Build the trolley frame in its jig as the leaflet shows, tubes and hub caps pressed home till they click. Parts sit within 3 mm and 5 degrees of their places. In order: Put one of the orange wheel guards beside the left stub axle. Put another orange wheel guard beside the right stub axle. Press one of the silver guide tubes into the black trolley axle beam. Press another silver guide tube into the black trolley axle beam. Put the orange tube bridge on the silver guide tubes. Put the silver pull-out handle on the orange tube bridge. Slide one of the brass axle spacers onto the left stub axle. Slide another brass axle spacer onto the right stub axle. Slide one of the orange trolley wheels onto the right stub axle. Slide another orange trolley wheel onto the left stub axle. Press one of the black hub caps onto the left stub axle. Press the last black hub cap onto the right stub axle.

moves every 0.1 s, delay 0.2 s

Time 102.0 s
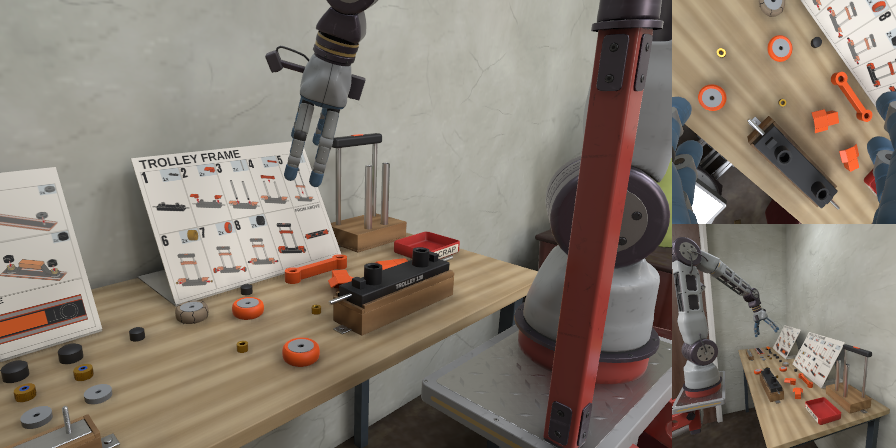C516 R492528450472593525498474597126t518426647i518574647m482574647r482426647e592433408

hold
R503503504499499500500t500504500i500496500m500496500r500504500
R508509511499498499500t500507500i500493500m500493500r500507500
R514517522498497498500t500510500i500490500m500490500r500510500
R520523533498497497500t500510500i500490500m500490500r500510500
R524528541499497496500t500509500i500490500m500490500r500510500
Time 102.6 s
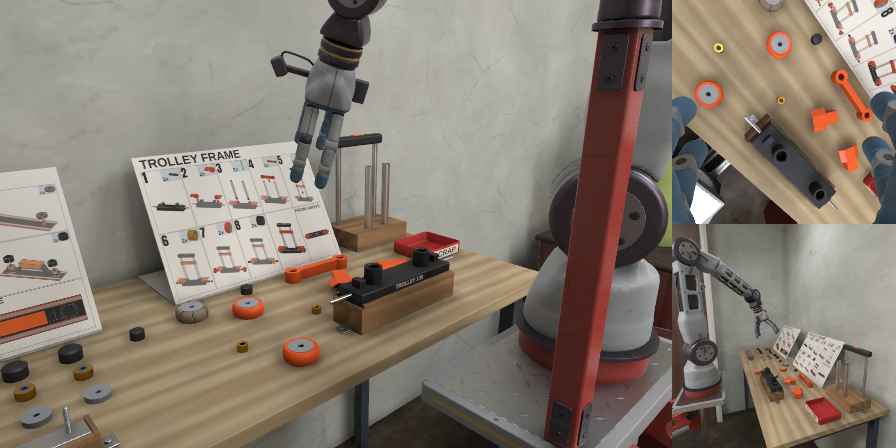C516 R494531453472593523496475597121t518432647i518568647m482568647r482432647e591433408

R525530545500496496500t500507500i500489500m500489500r500511500
R525531547500496496500t500505500i500489500m500489500r500511500
R525530548499497497500t500505500i500489500m500489500r500511500
R526531548498497497500t500506500i500489500m500489500r500511500
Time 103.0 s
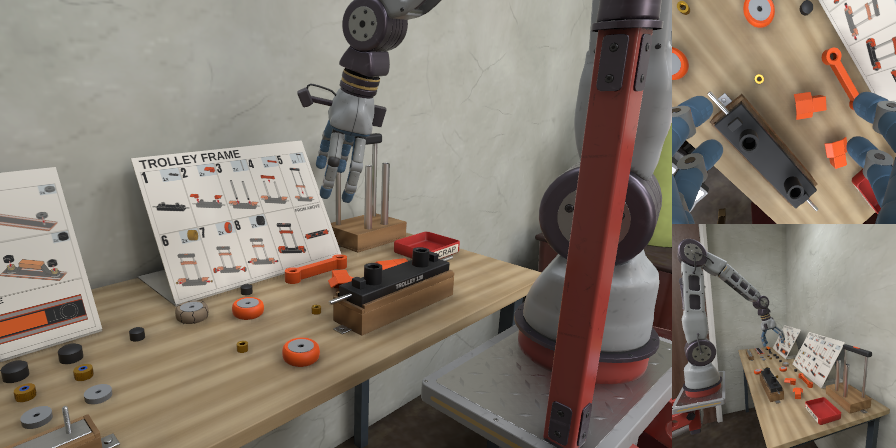C516 R503543470476595519490478597097t518443647i518555647m482555647r482445647e584433411

R526532548497496497500t500507500i500496500m500496500r500504500
R527533546496496498500t500508500i500496500m500496500r500504500
R528534544495496498500i500500499m500500499r500500499
R530535542494495498500t500510499i500479497m500479497r500521497
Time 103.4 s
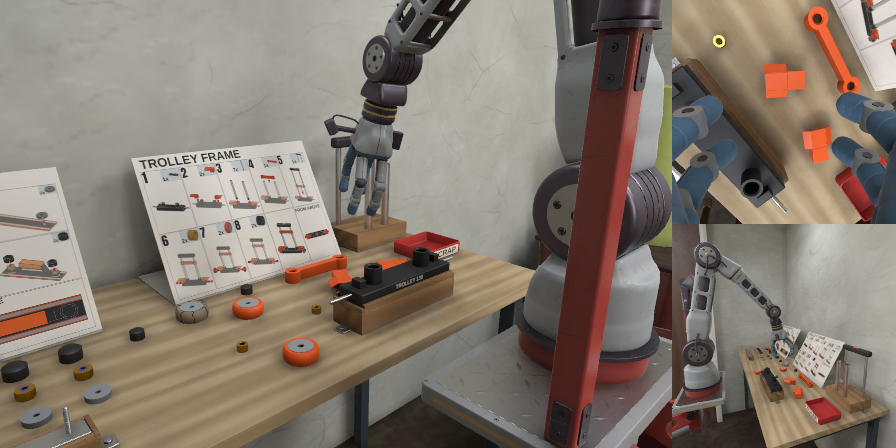C516 R514556490479597514484482597079t518450647i518545647m482545647r482455647e574434423

R531536541494495499500t500498500i500499500m500499500r500501500
R531537538494496500500t500500499
R531537535493496500500t500505499i500500501m500500501r500500501
R526533528494496499500t500503500i500504500m500504500r500496500
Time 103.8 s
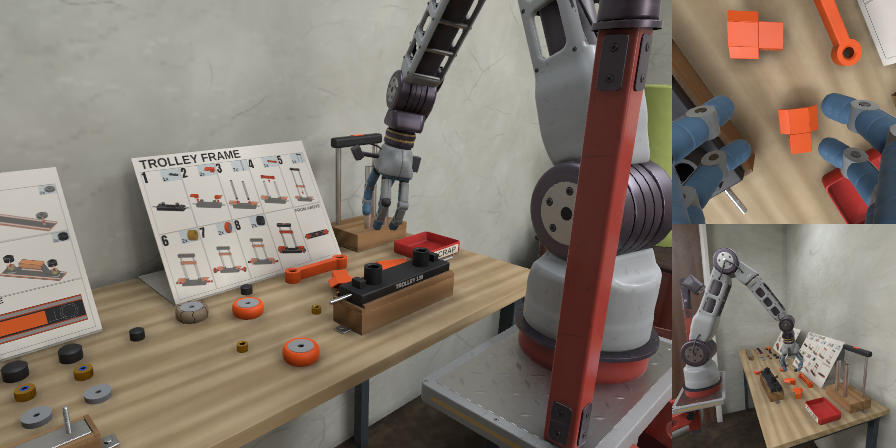C516 R526571508479598503477492597065t518456647i518536646m482536646r482464646e568440445

R520527520496497499500
R510522510
R503520504t500499500
R498514500
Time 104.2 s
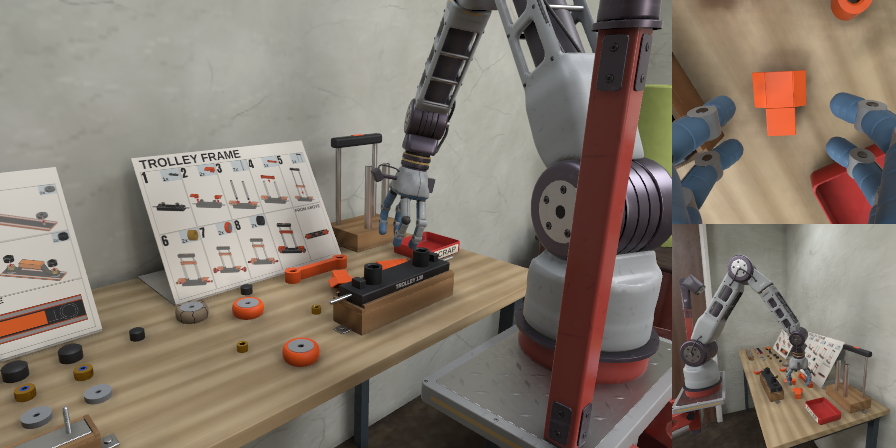C516 R536584518480598494472500596068t518458647i518542647m482542647r482458647e568449464

R498506500500500500500
hold
hold
R500501499
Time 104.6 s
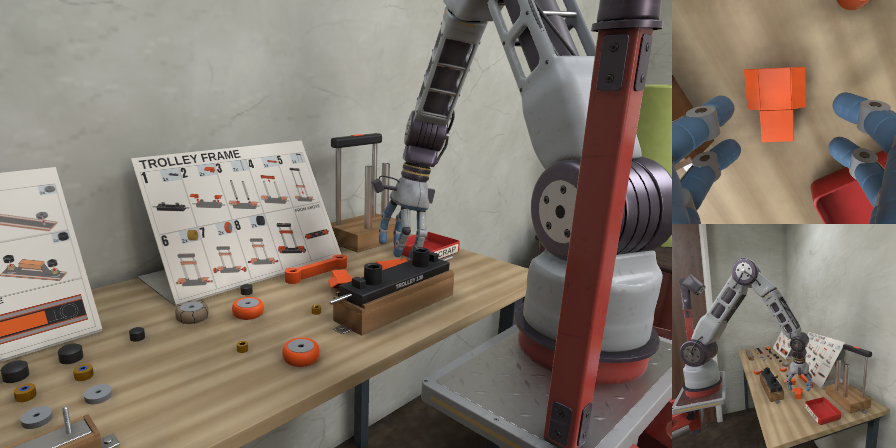C516 R536589519480598494472500596069t518457646i518543647m482543647r482457647e566453468

R499506496500499500500
R498511494t500502500i500498500m500498500r500502500
R497516495500499500500t500501500
R497518497t500505500i500493500m500493500r500507500
R497518498t500501500i500499500m500499500r500501500
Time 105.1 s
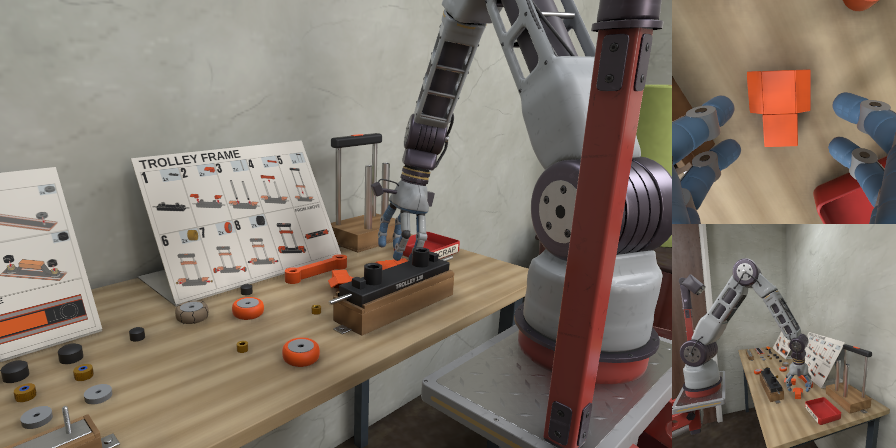C516 R536591517480598494472500596069t518458646i518543647m482543647r482457647e566453469

R497515499t500502500i500498500m500498500r500502500
R498509499
hold
R500500500
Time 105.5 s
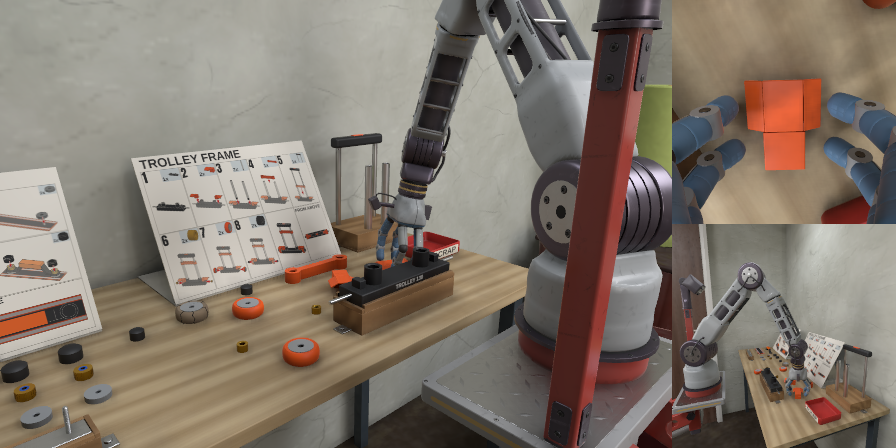C516 R534598516480598494471500596063t518460646i518539647m482539647r482461647e563457473

Rt500502500i500498500m500498500r500502500
Rt500505500i500495500m500495500r500505500
hold
Rt500505500i500495500m500495500r500505500
Rt500505500i500495500m500495500r500505500
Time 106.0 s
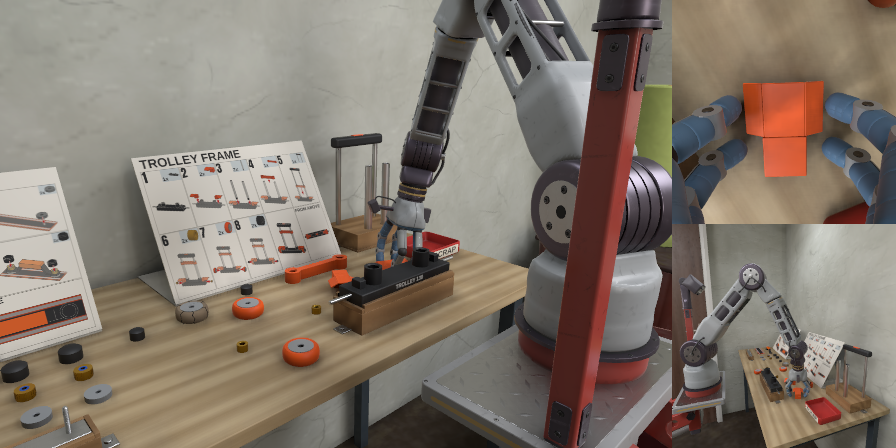C516 R534599516480598494471500596057t518464647i518536647m482536647r482464647e563458474

Rt500499500i500499500m500495500r500505500
Rt500499500m500495500r500505500
Rm500495500r500505500
Rm500495500r500505500
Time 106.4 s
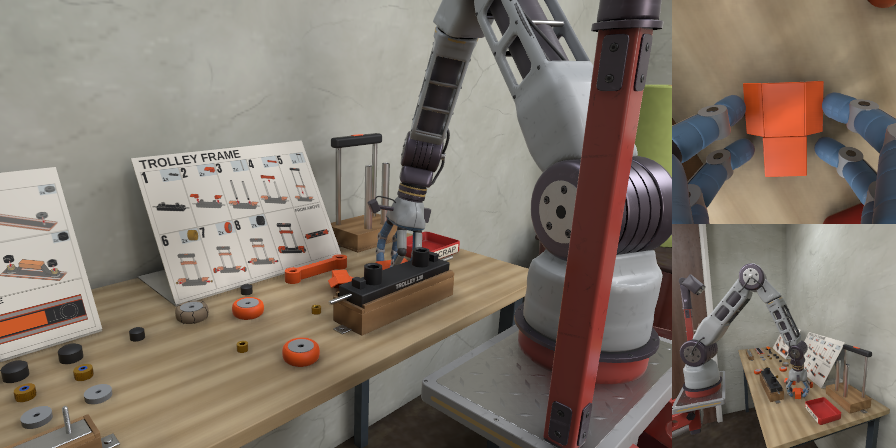C516 R534599516480598494471500596054t518465647i518535647m482531647r482469647e563458474

Rm500495500r500505500
Rm500495500r500505500
Rm500495500r500505500
Rm500495500r500505500
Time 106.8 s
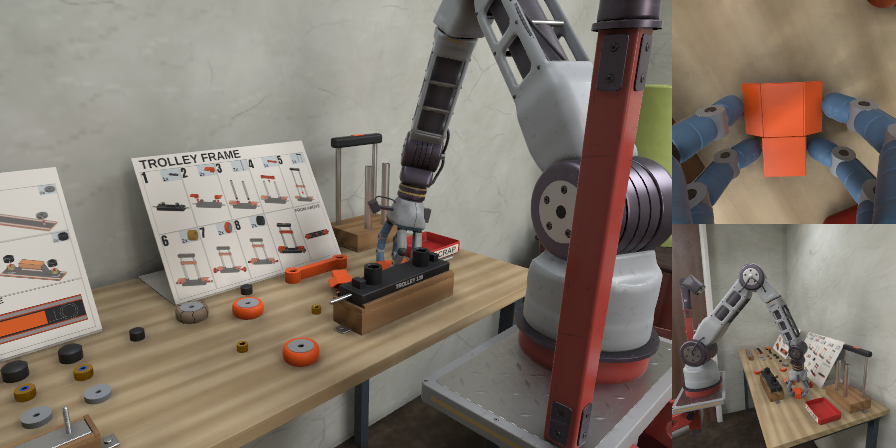C516 R534599516480598494471500596055t518464647i518535647m482525647r482475647e563458474

Rm500495500r500505500
Rt500502499i500497499m500497499r500503499
Rt500506499i500491498m500492497r500507497
Rt500510498i500486497m500488495r500512495
Rt500509499i500488498m500488496
R500498500
